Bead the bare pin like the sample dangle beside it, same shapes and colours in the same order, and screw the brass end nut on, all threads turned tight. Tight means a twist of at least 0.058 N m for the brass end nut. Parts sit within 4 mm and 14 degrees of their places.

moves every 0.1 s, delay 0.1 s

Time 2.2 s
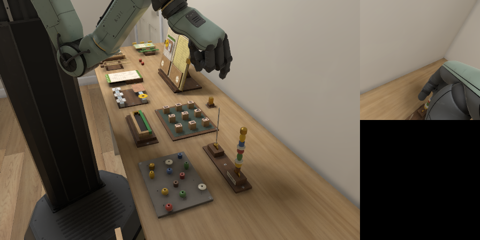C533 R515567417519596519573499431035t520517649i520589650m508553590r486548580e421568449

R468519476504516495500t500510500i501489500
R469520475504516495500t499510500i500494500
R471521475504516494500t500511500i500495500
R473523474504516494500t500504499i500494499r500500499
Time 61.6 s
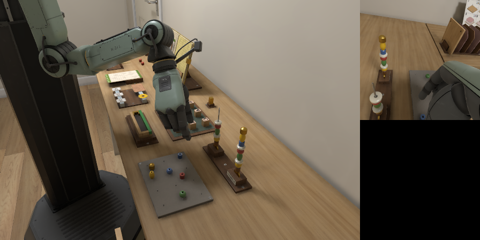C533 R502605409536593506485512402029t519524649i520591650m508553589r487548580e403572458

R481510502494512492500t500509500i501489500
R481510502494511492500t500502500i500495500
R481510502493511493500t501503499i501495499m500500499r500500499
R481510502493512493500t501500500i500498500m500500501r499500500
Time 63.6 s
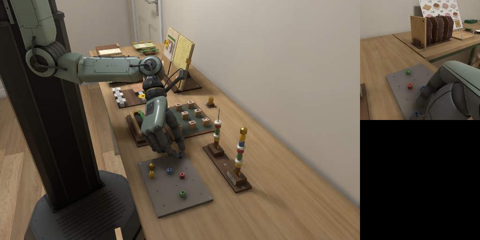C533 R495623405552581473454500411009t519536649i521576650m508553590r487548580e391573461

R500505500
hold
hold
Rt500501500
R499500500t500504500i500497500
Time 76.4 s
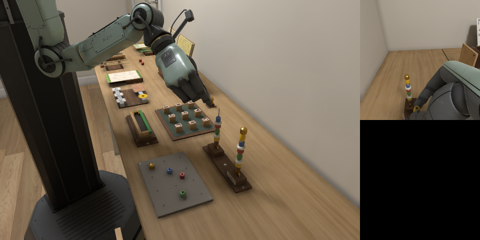C533 R514583410559581501502500400000t519543649i522569650m508554576r486552568e399573459

hold
R512500500
R522501499
R521505499
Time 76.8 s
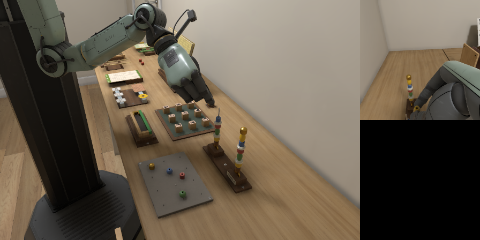C533 R517583410559581501502500400000t519543649i522569650m508554576r486552568e401573459

R514509500
R507509501
R501507500
R499507500
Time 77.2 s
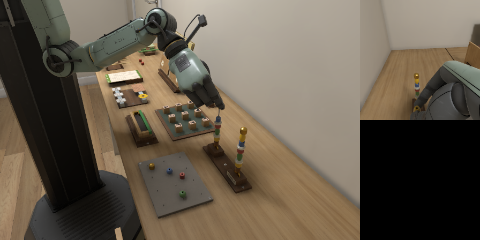C533 R522586410559581501502500400000t519542649i522569650m508554576r486552568e406572458

R500509500
R500514500
R500518500
R499512500
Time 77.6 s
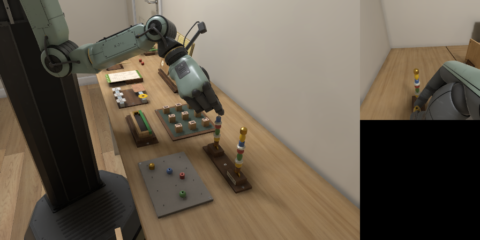C533 R522592410559581501502500400000t519543649i522569650m508554576r486552568e404572458

hold
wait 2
Rt502510497i502490497
Rt501503499i501497499
Rt500499500i500501500
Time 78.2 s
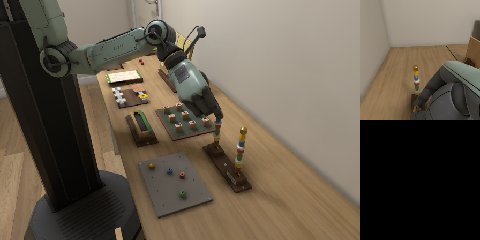C533 R522593410559581501502500400001t520542649i522569651m508554576r486552568e403572458

hold
Rt500499500
Ri500501500
Rt500497500i499503500
Rt500494500i499507500m500499503r500499503
Ri499505500m500499504r500499506
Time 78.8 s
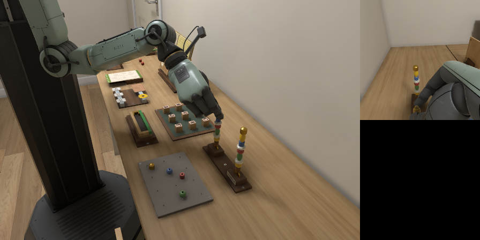C533 R522593410559581501502500400004t520540649i522572651m508554576r486552568e403572458

Rt500498500m500498509r500499506
Rm500499505r500499506
Rr501499505
Rm500500503r501498505
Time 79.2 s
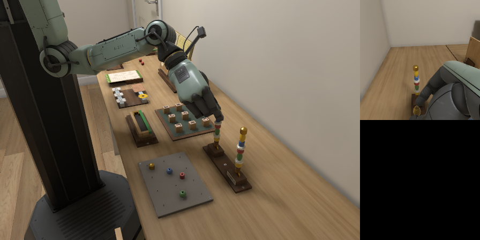C533 R522593410559581501502500400010t519535649i521577651m508552584r486550574e403572458

hold
R498499500r500499502
R488495500m500500503
R477491500500500501500
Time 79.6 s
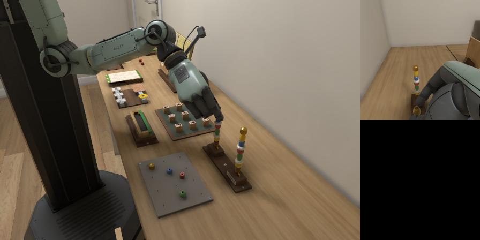C533 R522593410559581501502500400009t520536649i521577651m508552586r487548579e403572458

R472490500500500506500m500500503
R472492499500500512500
R478496499499500516500
R485499500499500518500
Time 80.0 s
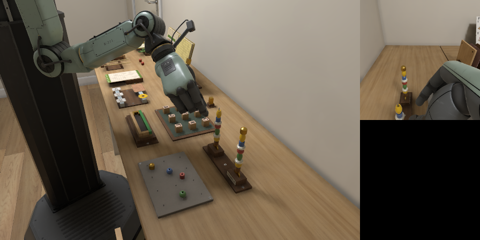C533 R510590410552586501502500400009t519536649i521577651m508552589r487548580e398573459

R490499500500500515500
R493499500500500511500
hold
R499500500
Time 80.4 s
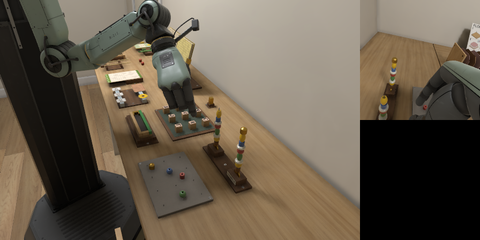C533 R504590410532595500502500400009t519536649i521577651m508552590r487548580e404572458

hold
hold
Rt500499500i500502500
Rt500489502i500514502m499501511
Rt499471502i502530502m498517540
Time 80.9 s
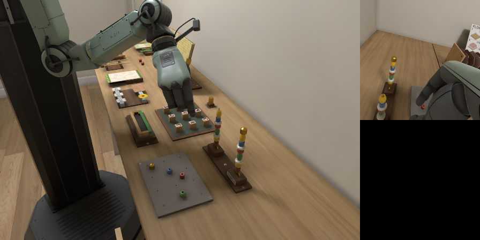C533 R504590410531595500502500400010t519535649i521578651m508552590r487548580e405572458

Rt500461500i506538500m497545555
Rt500462497i509534497m497564546
Ri508520496m502556522
Rm503534504
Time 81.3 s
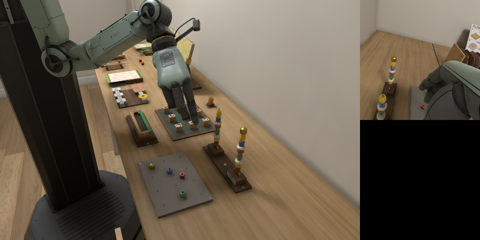C533 R504590410531595500502500400099t519493649i528620651m505603649r487548580e405572458

Ri502504499m503515500
hold
Rm500502500
R498502498500499501500t500507501i500498500m500496499
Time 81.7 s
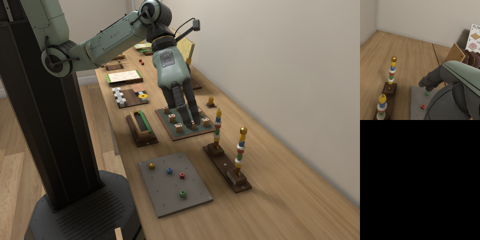C533 R504590410531595500502500400115t519487648i531624650m508626650r487548580e405572458

R493505495500497503500t500511501i500493500m500493499
R489508493500496504500t500513501i500490500m500490500
R487509492500495504500t500511500i500492499m500490500
R487509492500495504500t500511500i500493499m500489500
